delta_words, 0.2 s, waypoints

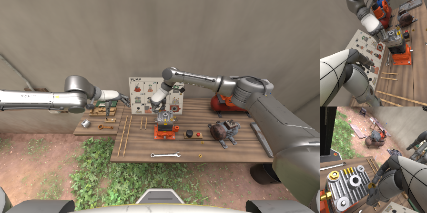R -5 561 456, 2 100 0, -82 2 -57, 2, tips 17 37 123, 19 65 124, 7 47 78, -11 44 69. L -232 501 413, 0 100 0, -79 0 -62, 104, tips 9 10 133, 25 -111 135, 7 -113 136, -11 -113 132. Base. Head 0 49. Camera 781, 0 75 66, 100 0 0

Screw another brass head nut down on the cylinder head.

R right 2 cw 27 tipleft 1 close 2t501515494i502486493m500500497r500500497 L left 1 close 1t500499500i500499500m500500500r500500500 B500500500
